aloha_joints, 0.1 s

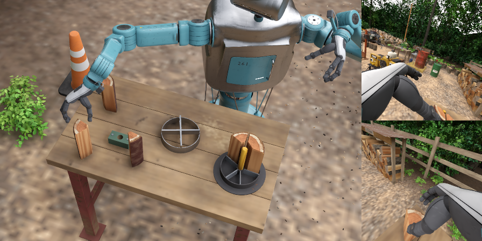R joints 128 91 -93 81 54 -83 89, 474 -722 996, 42 1 -91, -7 -100 -5, 66, tips 15 6 125, 21 88 125, 4 87 125. L joints 99 52 -27 133 75 -87 110, 465 138 1208, 31 -82 -49, -95 -29 -11, 96, tips 15 12 123, 21 -106 124, 4 -106 125. Torso joints 177. Base. Camera 1598 -474 2391, -61 7 -79, 8 100 3
[1.724, 0.900, -0.474, 2.317, 1.305, -1.512, 1.913, 1.00, 0.015, 0.012, 0.123, 0.021, -0.106, 0.124, 0.004, -0.106, 0.125, 2.230, 1.588, -1.632, 1.414, 0.949, -1.445, 1.554, 0.69, 0.015, 0.006, 0.125, 0.021, 0.088, 0.125, 0.004, 0.087, 0.125, 0.177, 0.000, 0.000, 0.000]

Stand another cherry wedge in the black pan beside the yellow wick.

[1.724, 0.899, -0.474, 2.317, 1.305, -1.513, 1.914, 1.00, 0.015, 0.012, 0.123, 0.021, -0.106, 0.124, 0.004, -0.106, 0.125, 2.208, 1.602, -1.645, 1.433, 0.948, -1.419, 1.578, 0.69, 0.016, 0.006, 0.125, 0.021, 0.088, 0.125, 0.004, 0.087, 0.125, 0.177, 0.000, 0.000, 0.000]
